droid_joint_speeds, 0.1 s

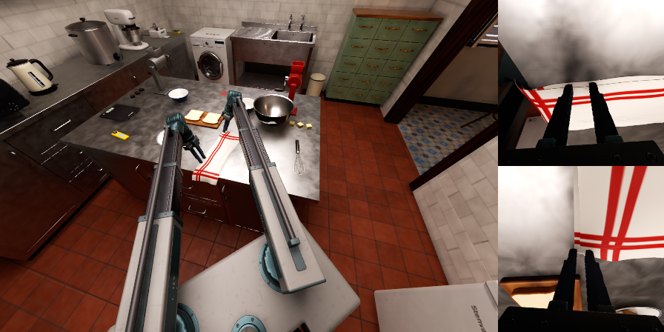R joints 16 181 182 17 -82 -55, 835 -321 16, 22 24 -95, -62 79 6, 12. L joints -19 158 158 16 -99 -120, 669 -110 16, -24 -21 -95, 64 -77 1, 24. Torso joints 651. Camera 25 -37 696, 55 -31 -78, -49 -87 0

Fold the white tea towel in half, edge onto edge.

[0.00, 0.000, 0.000, 0.00, 0.00, 0.00, 0.83, 0.01, -0.006, -0.006, 0.00, 0.00, -0.01, 0.69, 0.000]
